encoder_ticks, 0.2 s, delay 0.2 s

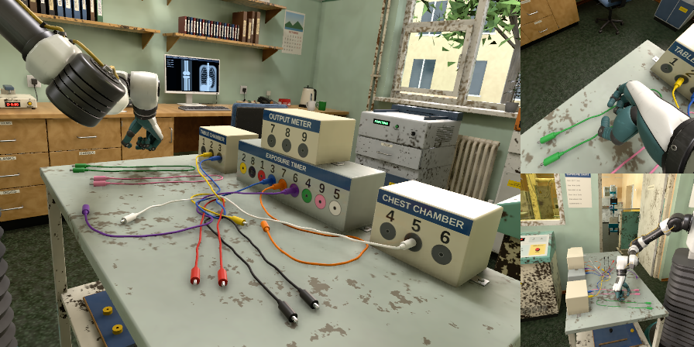R joints -13 51 116 51 -62 52, 394 -343 858, -8 50 -86, 90 -33 -28, 10, tips 17 29 107, 17 66 108, 7 43 74, -10 40 66, -21 39 59. Torso joints 373. Base. Camera -608 -790 1109, 96 6 -27, 9 -99 8
1904,2632,3369,2627,1346,2637,10,17,29,107,17,66,108,7,43,74,-10,40,66,-21,39,59,373,0,0,2048

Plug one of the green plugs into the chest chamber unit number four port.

1709,2699,3466,2694,1591,2356,11,17,29,107,17,65,107,7,43,74,-10,40,66,-21,39,59,373,0,0,2048
